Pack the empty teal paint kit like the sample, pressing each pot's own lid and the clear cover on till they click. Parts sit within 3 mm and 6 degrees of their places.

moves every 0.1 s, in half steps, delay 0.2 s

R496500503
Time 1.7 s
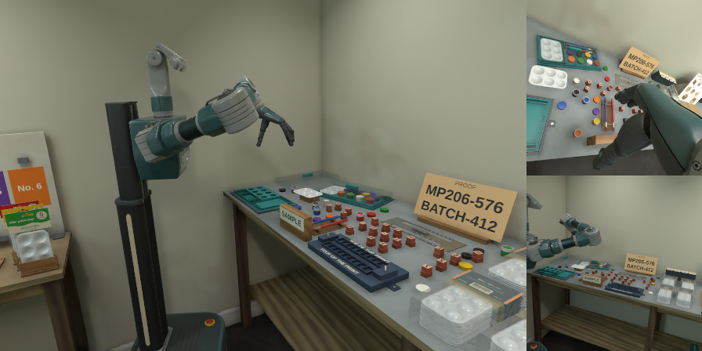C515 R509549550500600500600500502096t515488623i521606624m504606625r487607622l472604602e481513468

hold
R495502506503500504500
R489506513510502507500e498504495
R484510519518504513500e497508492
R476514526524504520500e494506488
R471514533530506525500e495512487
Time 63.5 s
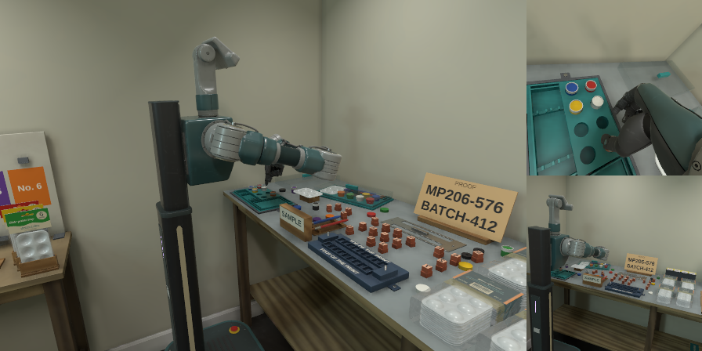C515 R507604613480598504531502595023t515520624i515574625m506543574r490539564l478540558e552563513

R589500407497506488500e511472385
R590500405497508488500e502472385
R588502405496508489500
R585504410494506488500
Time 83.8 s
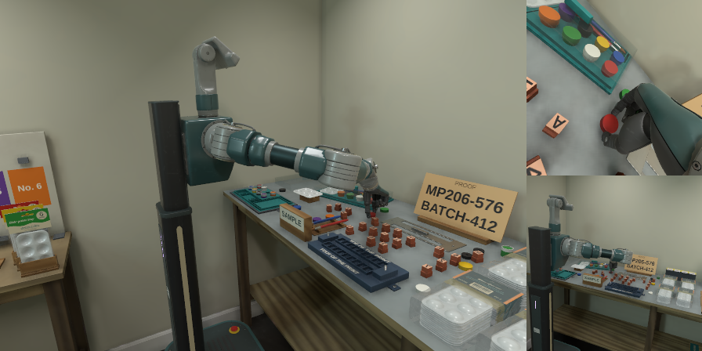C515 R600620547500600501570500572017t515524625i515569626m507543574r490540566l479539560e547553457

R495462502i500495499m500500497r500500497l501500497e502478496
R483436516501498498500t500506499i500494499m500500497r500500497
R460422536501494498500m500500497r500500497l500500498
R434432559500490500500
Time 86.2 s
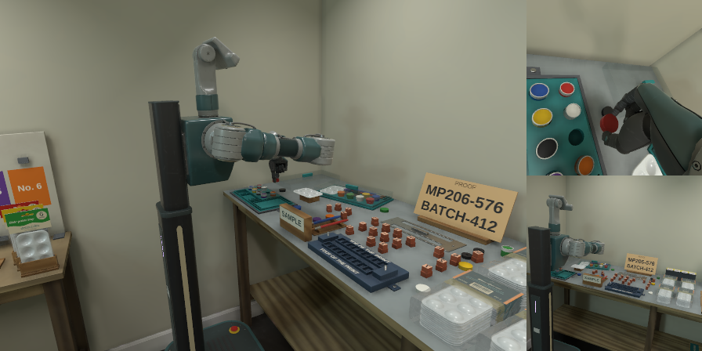C515 R506604632500600500529500596017t515525625i515569625m507544566r490541559l478541553e543554541

R446520547
R470516526500498500500e474524523
R489508510e488520506
hold
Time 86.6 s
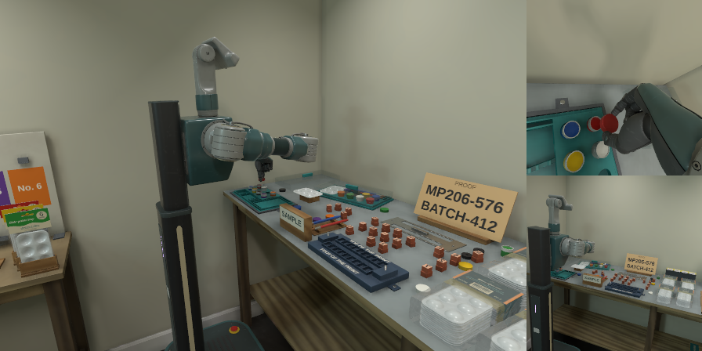C515 R492607645500600501525499597017t515525625i515569625m507544566r490541559l478541553e534557552

hold
hold
hold
hold
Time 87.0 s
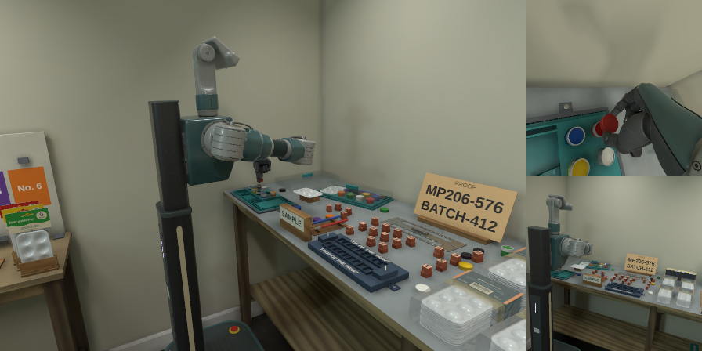C515 R492608645500600501524499597017t515525625i515569625m507544566r490541559l478541553e534558552

R500500496
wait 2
R498500499
hold
R496502498
R495512493
R492524489501498503500
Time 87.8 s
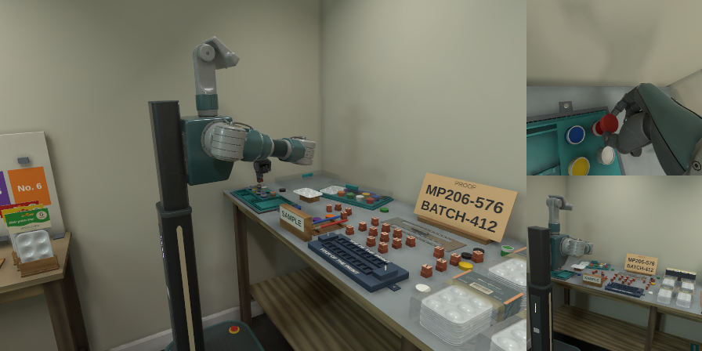C515 R492608645500600501524499597017t515525625i515569625m507544566r490541559l478541553e534558552

R495528491
R498522495e497526492
R499512497e495522496
hold
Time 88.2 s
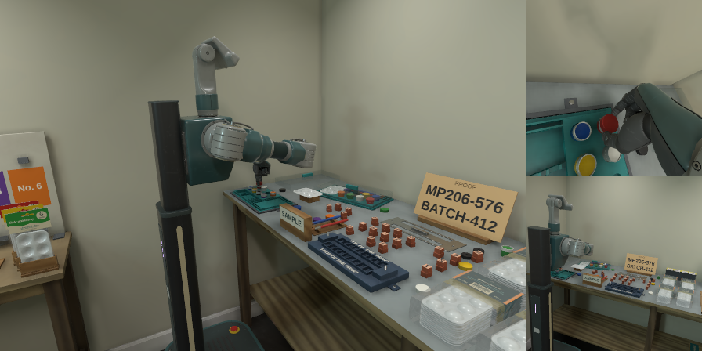C515 R491612644499600501523499597017t515525625i515569625m507544566r490541559l478541553e534562550

hold
Rt500504499i501495499
Rt500501500i500498500
Rt500499500i500501500
Rt500499500i500501500
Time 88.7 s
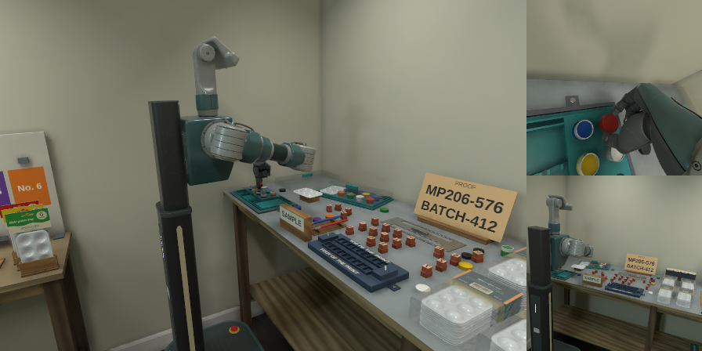C515 R491613643499600501523499597017t515525625i515569625m507544566r490541559l478541553e533564550

Rt500498500i500502500
Rt500497500i500502500
Rt500496500i500504500
Ri500502500m500499503r500500502l500500502
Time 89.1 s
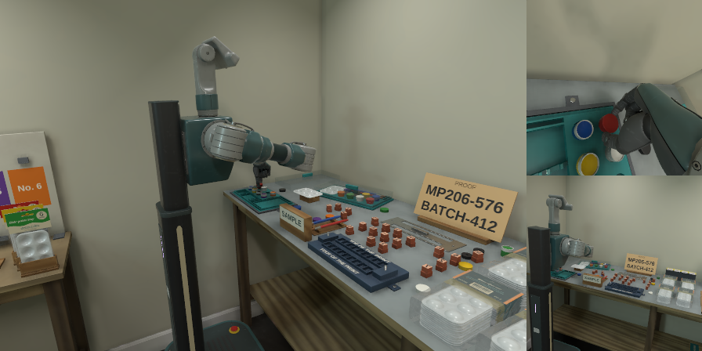C515 R491613643499600501523499597020t515523625i515572626m507544566r490541559l478541553e533564550

Rm500499505r500498503
Rm500500506r500498503
Rr500499503l500500502
Rm499500503e505468507
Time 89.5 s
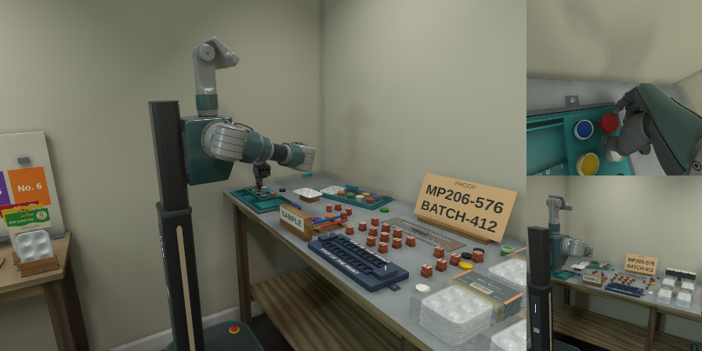C515 R491613643499600501523499597024t515520625i515574626m507543570r490540561l478541555e533564550

Rr500500502l500500502e511432514
R499498502m500500501r500500502e510416516
Re503416517
Rr500501502l501498502e495414520
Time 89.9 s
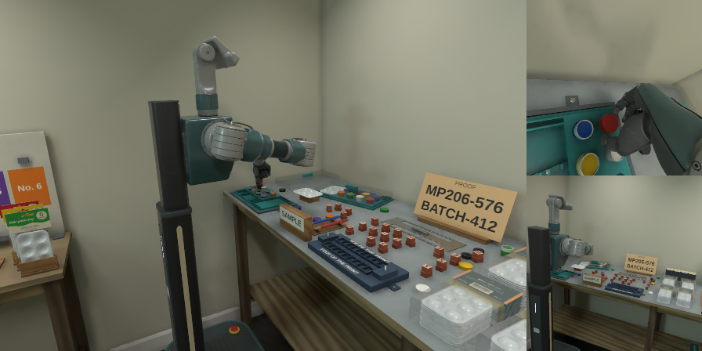C515 R491614643499600501523499597024t515520625i515574626m506543574r490539564l478541557e535553552

R498498499r500501501e491416520
Rl500499501e481418522
R498496499e474420523
R502488496e474424517
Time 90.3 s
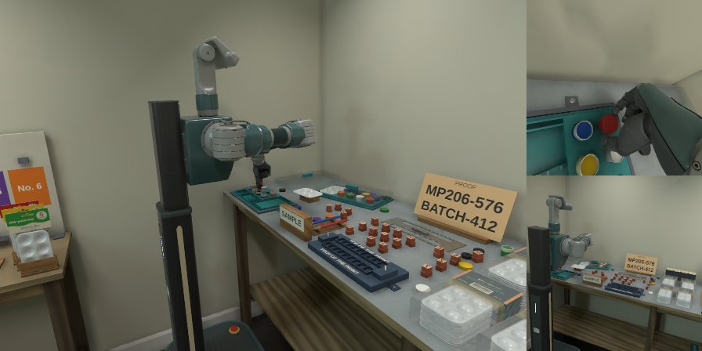C515 R491614644499600501523500597024t515520625i515574626m506544574r490540566l479539559e533536556

R503466490l501500500e493442497
R512452470500494500500e519452469
R528456432500480500500e550456433
R545470397501468498500e565454405
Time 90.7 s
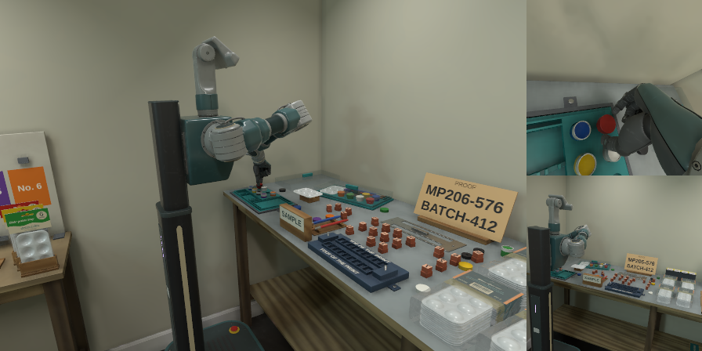C515 R491609643499600500523500597024t515520625i515574626m506544574r490540566l479539559e531523556

R552486377500464500500e570462387
R552494372500462500500e562468379
R552500372500462500500e546460380
R552502372500460500500
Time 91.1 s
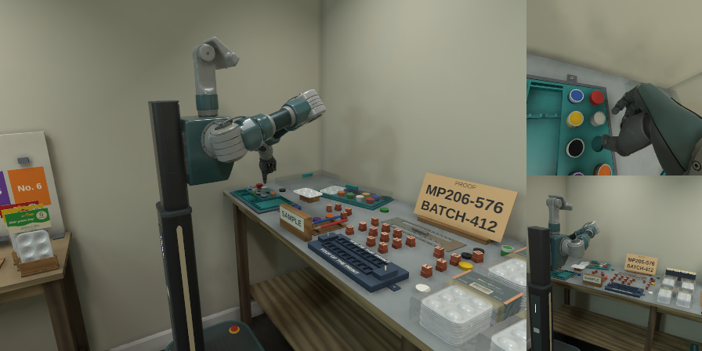C515 R501604622499600501502499600024t515520625i515574626m506544574r490540566l479539559e545515534

R552502372498460499500
R546502389498466499500
R531500426498476499500
R515502459498486499500
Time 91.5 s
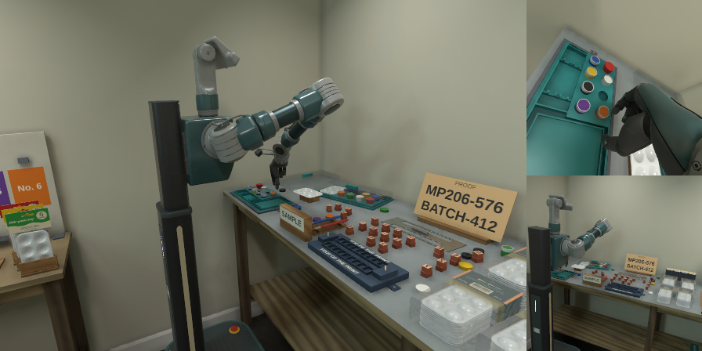C515 R512604596499600501475498597024t515520625i515574626m506544574r490540566l479539559e548503514

R508502473498490499500
R510502474500492500500
R510500474500492500500e478468509
R508500473500492500500e492486494
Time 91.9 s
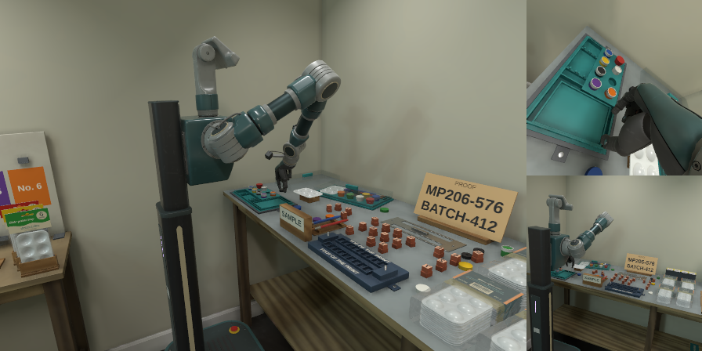C515 R517604587499600501465498594024t515520625i515574626m506544574r490540566l479539559e542493514

R508500473498492499500e503498479
R510500474500492500500e511508468
R511500472500492500500e515514460
R514500467500490500500e518516449
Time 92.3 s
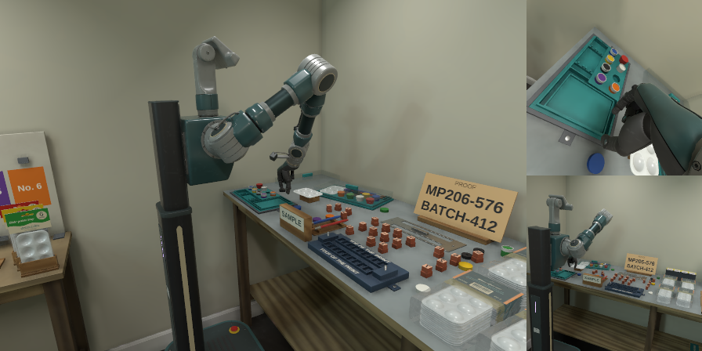C515 R519604582499600501460498592024t515520625i515574626m506544574r490540566l479539559e542492510

R514500462500488500500e518520444
R515502459498486499500e517522442
R515500459498486499500e514522443
R517500459500488500500e510520443
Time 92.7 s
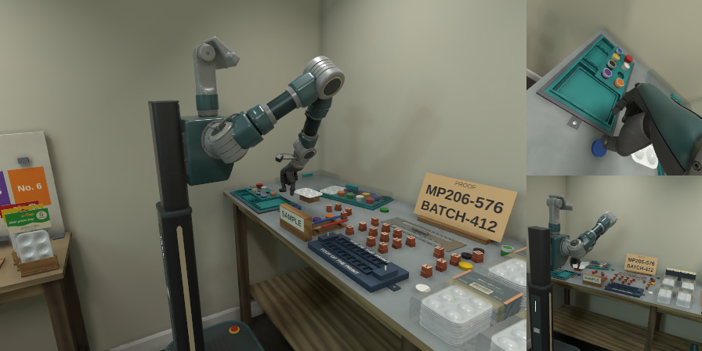C515 R522604574498600501453498588024t515520625i515574626m506544574r490540566l479539559e546495499

R523500447500484500500e509526426
R535500417501474498500e505540392
R546498389501466498500e498556361
R551500376500462500500e487578352
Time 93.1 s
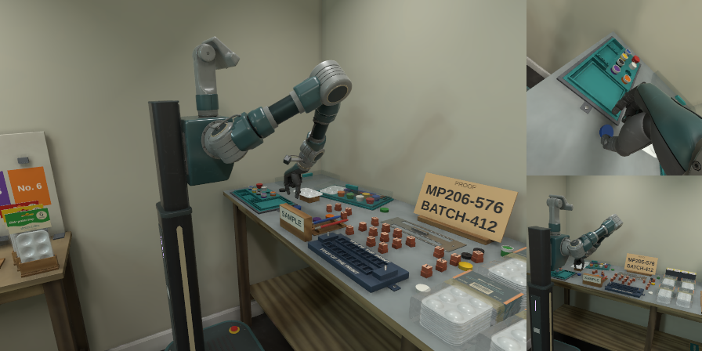C515 R527604564499600501444498583024t515520625i515574626m506544574r490540566l479539559e548501483

R552502374498462499500e476582364
R553502375496462498500e468564391
R552500377498460499500e466540419
R552500377498460499500
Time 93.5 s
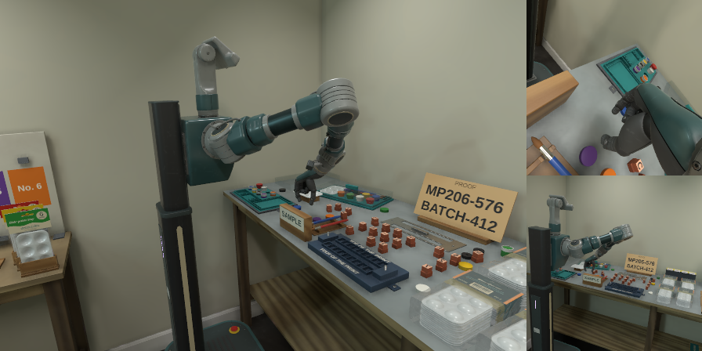C515 R538605539499600502425498566024t515520625i515574626m506544574r490540566l479539559e543515455

R552498377498460499500
R552498377498462499500
R552498377498460499500e477514469
R552498377498460499500e484510479
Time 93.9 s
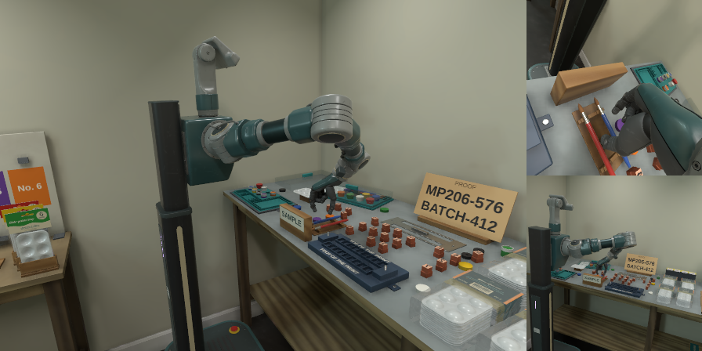C515 R550605513499600501410498543024t515520625i515574626m506544574r490540566l479539559e536521443

R554498377498460499500e486510482
R554498377498462499500e489510486
R552500377498460499500
R552498377499460497500
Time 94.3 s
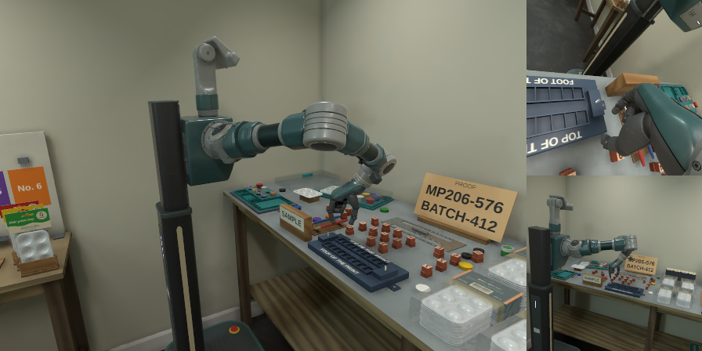C515 R562605488499600501401498517024t515520625i515574626m506544574r490540566l479539559e532524438

R554498377499460497500
R554498377498460499500
R554498377498460499500
R553500379499460497500e508514506
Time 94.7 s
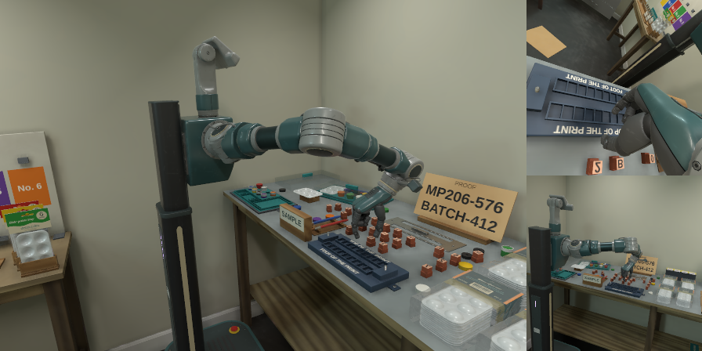C515 R573605462499600502400499490024t515520625i515574626m506544574r490540566l479539559e531526436

R553502381499462497500e511530505
R551510385499464497500e519536511
R545518402498472499500e524536520
R534524434499484497500e526530524
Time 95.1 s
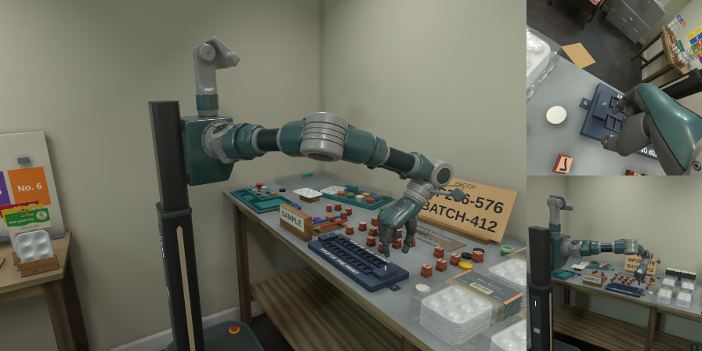C515 R584606437498600502406499465024t515520625i515574626m506544574r490540566l479539559e533531437

R519524465e519522520
R509514486e512516512
R503504499499498497500e507508508
hold
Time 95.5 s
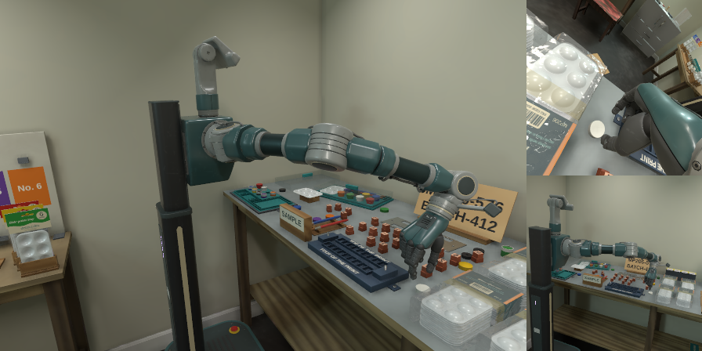C515 R590611424498600502410499456024t515520625i515574626m506544574r490540566l479539559e536535440

hold
R501520507498500499500
R502542510496500500500
R502548510
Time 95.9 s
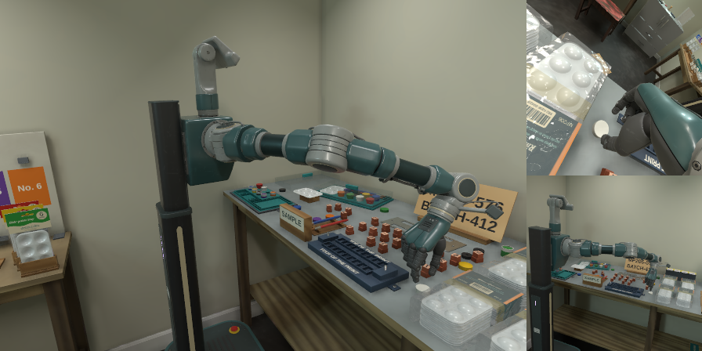C515 R591611424499600501410500456024t515520625i515574626m506544574r490540566l479539559e537536441

R499538506e512528517
R496520500
hold
hold
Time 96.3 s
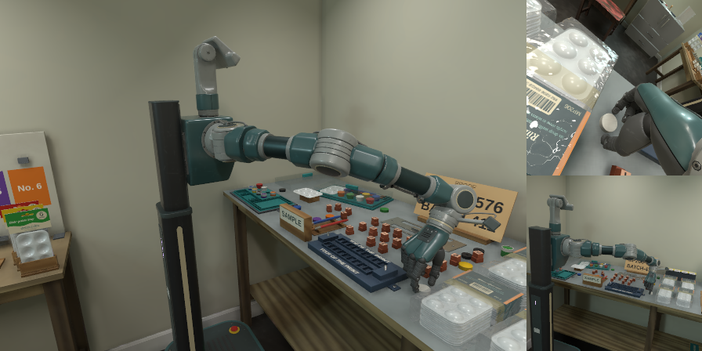C515 R592620425499600499410498456024t515520625i515574626m506544574r490540566l479539559e539540443

R497502501
Rt501504500i501497500
Rt500506500i500494500
hold
Rt500506500i500493500
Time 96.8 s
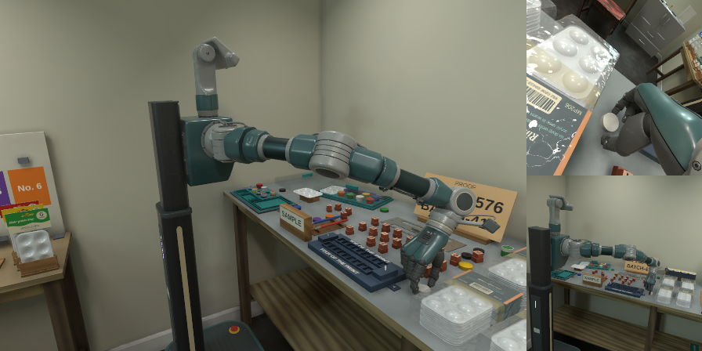C515 R592620425499600499410499456023t515521625i515573626m507544574r490540566l479539559e539540443

Rt501502499i501497499
Rt501507498i501492498m500500499r500500499l500500499
R497498501t501508498i502491498m500500497r500500497l500500497
R496476503i501492499
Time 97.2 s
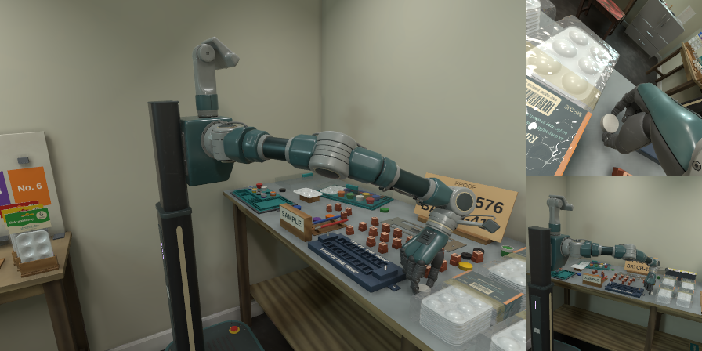C515 R591620425499600499410498456017t515525624i515570625m507544574r490540566l479539559e539540444

R493450510500498500500m500500497r500500497l501500497
R481428535500482500500m500500497r500500497
R468424562500466500500
R456442592500450500500m500500497r500501498l500501498
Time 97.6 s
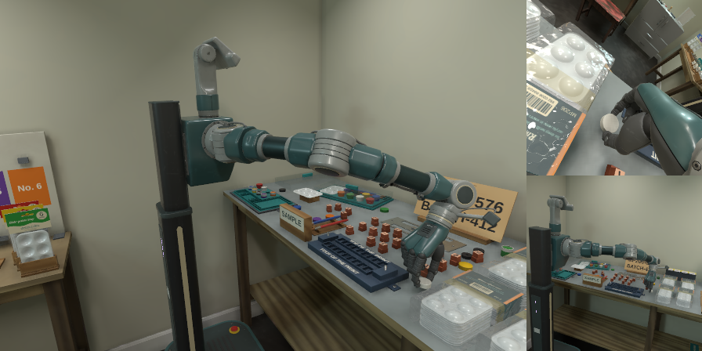C515 R591612427498600499412498452016t515525624i515569625m507544570r490540562l479539555e536536439

R449468611500440500500
R446488623502434501500
R445498624501434503500r500501499
R445500624501434503500e509490509
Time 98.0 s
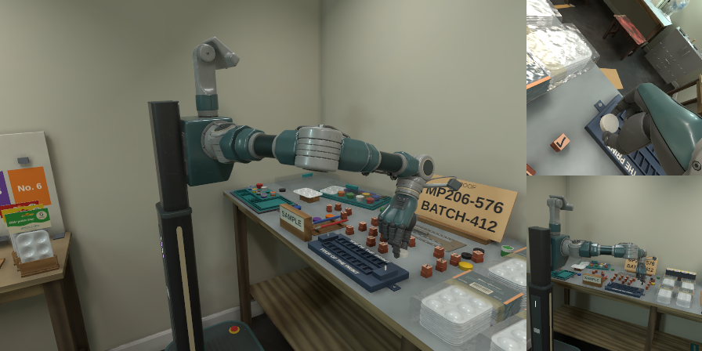C515 R581604448500600499438499422016t515525624i515569625m507544567r490541560l479540554e527534431

R443502624501434503500
R442500625502434501500
R443502624502436501500
R444500622502436501500
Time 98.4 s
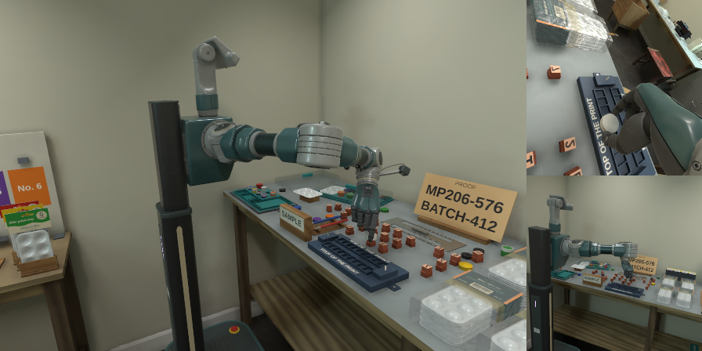C515 R570604473499600499480498402016t515525624i515569625m507544567r490541559l479540554e531532435

R444500622502434501500e550480562
R443498624502434501500e556476573
R446498623501436503500e558478583
R444500622501436503500e556484596
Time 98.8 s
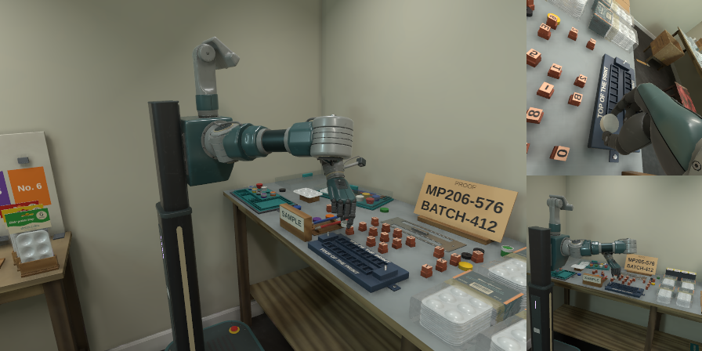C515 R558604498500600499527499404016t515525624i515569625m507544567r490541559l479540554e541528448

R444500622502434501500e551488606
R444500622502434501500e545490610
R446500623502434501500e537492617
R444500622502436501500e526494621
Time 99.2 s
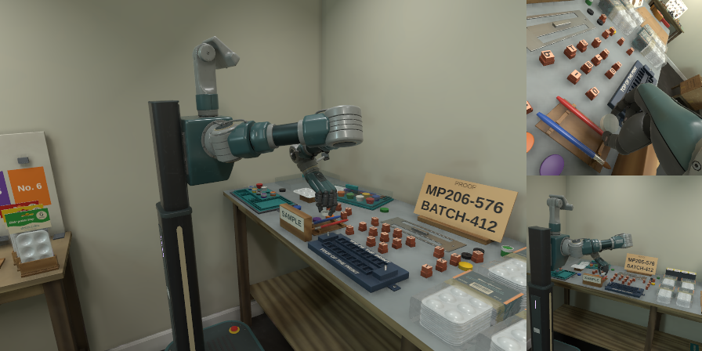C515 R547604522499600499567500426016t515525624i515569625m507544567r490541559l479540554e552525470

R444498622502436501500e518494620
R444500622502434501500e509494615
R446500623502434501500
R447500621502434501500
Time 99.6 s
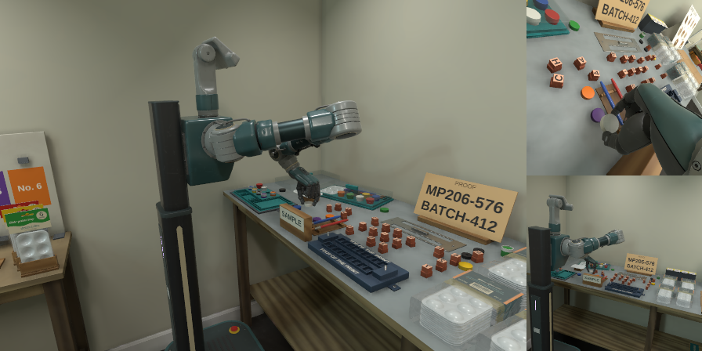C515 R536604547499600499593501464016t515525624i515569625m507544567r490541559l479540554e556524496

R447498621502434501500
R447498621503434499500
R444500622503436499500
R446500623502436501500
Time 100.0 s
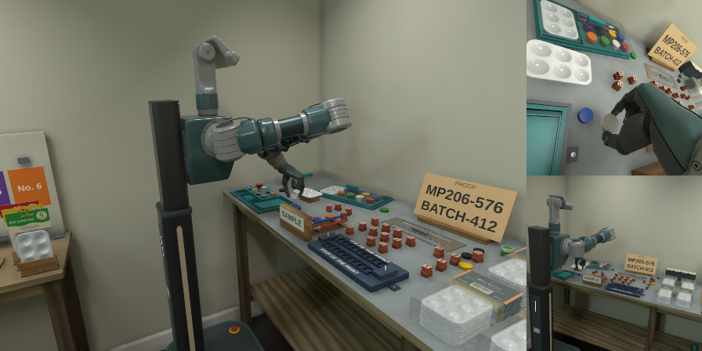C515 R525605572499600499600501510016t515525624i515569625m507544567r490541559l479540554e554523517

R447500621502434501500
R448498622502434501500
R448498622502434501500
R448500623502434501500
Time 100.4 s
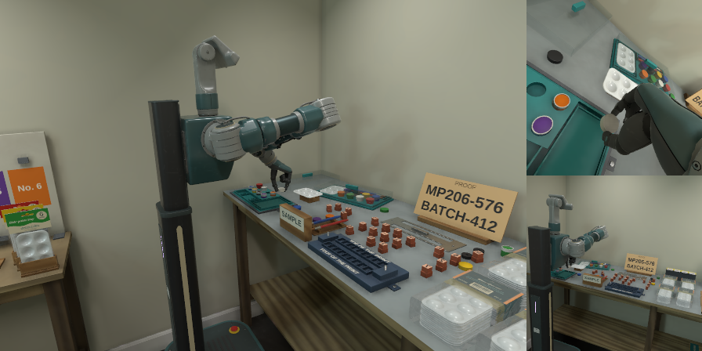C515 R513605596499600498585502553016t515525624i515569625m507544567r490541559l479540554e548523532

R448502622504436500500e484552543
R451506616504442500500e490590535
R458510606502450501500
R467514582502468501500
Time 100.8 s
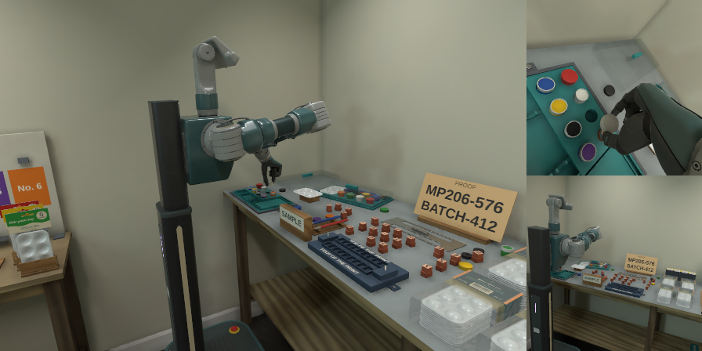C515 R502605621499600499553502585016t515525624i515569625m507544567r490541559l479540554e544532542

R478518556
R490516526
R500506509
hold
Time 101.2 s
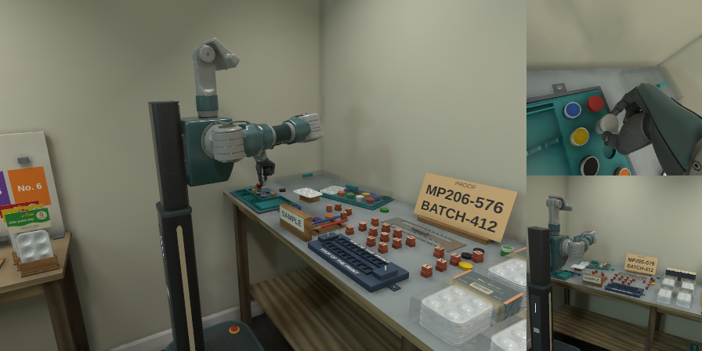C515 R496609634499600498540502592016t515525624i515569625m507544567r490541559l479540554e539537550

hold
hold
hold
R501512494501500498500e507522495
R502522487
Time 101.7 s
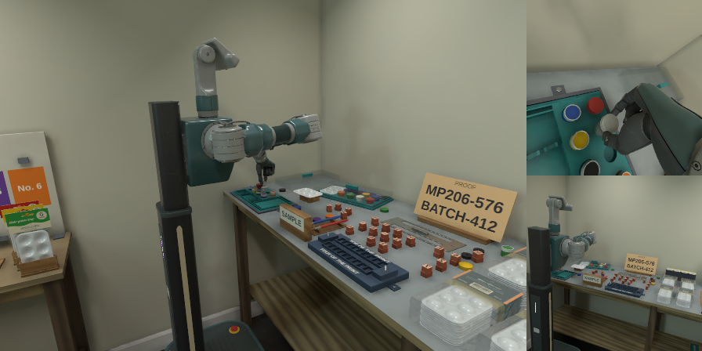C515 R496609634499600499541501591016t515525624i515569625m507544567r490541559l479540554e539537549

R501526489501500498500e509552486
R500520496e504544491
Re500534496
hold
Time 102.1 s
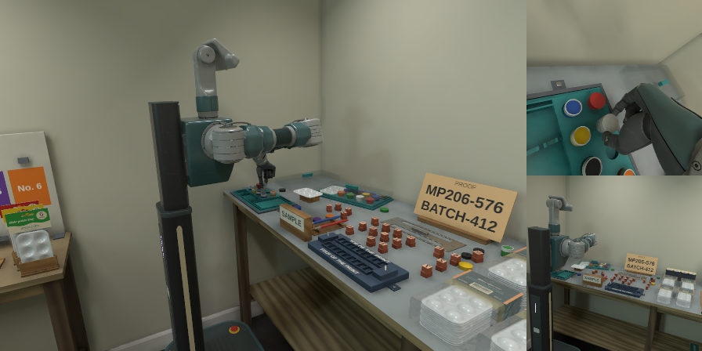C515 R497613632500600500540500591016t515525624i515569625m507544567r490541559l479540554e540545547

hold
hold
R498500499t501505499i501495499
Rt500502500i500498500
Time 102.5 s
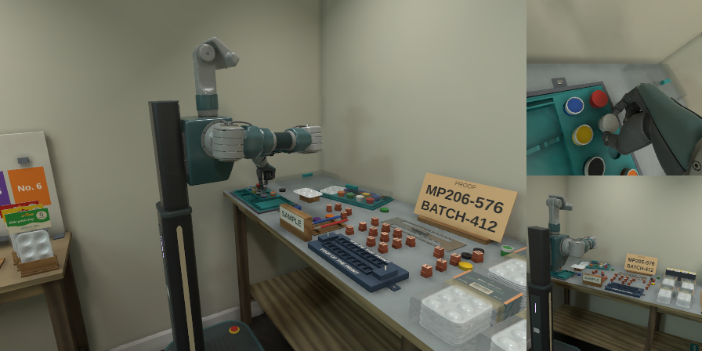C515 R497614632500600500541500591016t515525624i515569625m507544567r490541559l479540554e540547547

Rt500499500i500501500
Rt500499500i500501500
Rt500498500i500502500
Rt500497500i500502500
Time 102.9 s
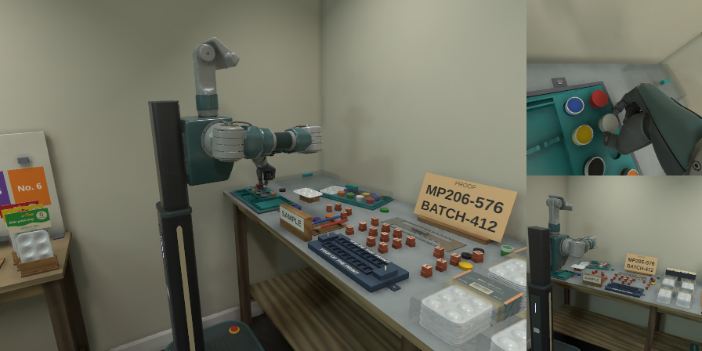C515 R497614632500600500541500591018t515524624i515570626m507544567r490541559l479540554e540547547

Rt500497500i500503500
Rm500500503r500500502l500500502
Rm500500505l500498503
Rt500499500m500500505
